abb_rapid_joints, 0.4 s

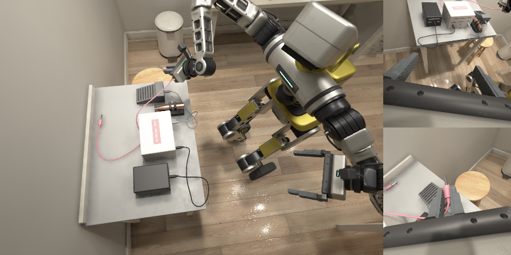R joints 127 39 -134 126 -117 98 136, 445 -306 169, 47 -67 -58, -82 -57 0, 12. L joints -27 61 79 141 -61 87 -3, 271 284 279, 57 -55 -61, -68 -73 2, 110. Torso joints 325. Base. Camera 630 281 903, -20 -37 -91, -91 42 3
T_ROB_R: MoveAbsJ [126.7,39.3,-134.1,125.8,-117.4,97.8,135.8], vmax, fine, tool0;
T_ROB_R: g_MoveTo 12.5;
T_ROB_L: MoveAbsJ [-27.4,61.3,78.8,141.4,-60.6,87.0,-3.4], vmax, fine, tool0;
T_ROB_L: g_MoveTo 110.0;
Set_torso [324.6];
Set_base [0.0,0.0,0.0];

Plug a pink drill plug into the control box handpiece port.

T_ROB_R: MoveAbsJ [125.1,45.7,-130.6,134.8,-128.7,94.2,126.6], vmax, fine, tool0;
T_ROB_R: g_MoveTo 0.3;
T_ROB_L: MoveAbsJ [-27.4,61.2,78.7,141.5,-60.7,87.0,-3.4], vmax, fine, tool0;
Set_base [0.2,0.0,0.0];
